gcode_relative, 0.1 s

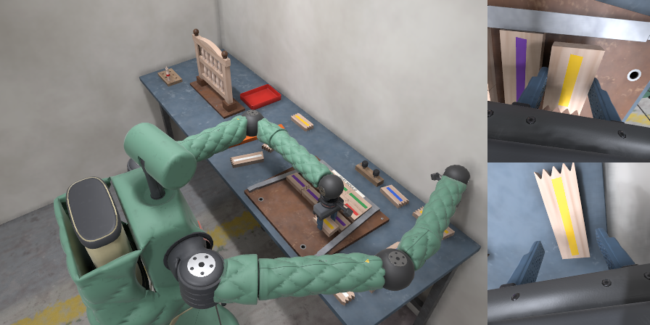R 1043 -300 818, 0 0 -100, 100 4 0, 73. L 643 -105 814, 0 0 -100, -100 -5 0, 54. Camera -50 -843 2068, 32 66 -68, 88 -48 -6

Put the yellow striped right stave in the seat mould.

T1 G91 G1 X-0.5 Y-0.1 Z-3.0
T2 G91 G1 X0.0 Y-0.3 Z-3.3 A0.0 B0.0 C0.0 S41.3
